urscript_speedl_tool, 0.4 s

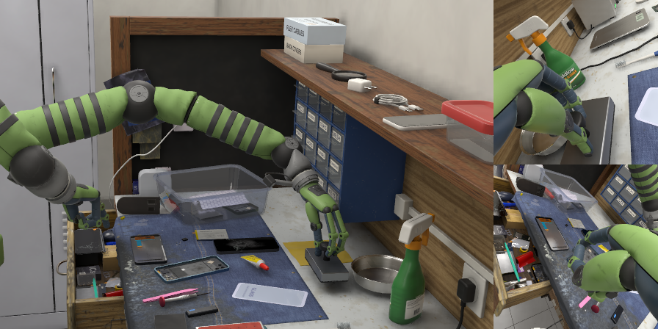R -310 615 1373, 9 99 14, 52 -17 84, 0, tips 35 91 109, 30 119 143, 5 30 68. L 203 685 1522, 17 96 -21, -59 27 76, 29, tips 14 -16 148, 23 -59 144, 6 -61 144. Camera 759, 1 30 95, 100 -3 0

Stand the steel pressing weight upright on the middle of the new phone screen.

speedl(in_tool([0.003, -0.001, -0.001, 0.00, 0.00, 0.00]), a=5) # right
rq_move(255) # right
set_thumb([0.000, 0.000, 0.000]) # right
set_index([0.000, 0.000, 0.000]) # right
set_middle([0.000, 0.000, 0.000]) # right
speedl(in_tool([0.117, 0.137, -0.128, 0.00, 0.00, 0.00]), a=5) # left
rq_move(224) # left
set_thumb([0.000, 0.000, 0.000]) # left
set_index([0.000, 0.000, 0.000]) # left
set_middle([0.000, 0.000, 0.000]) # left
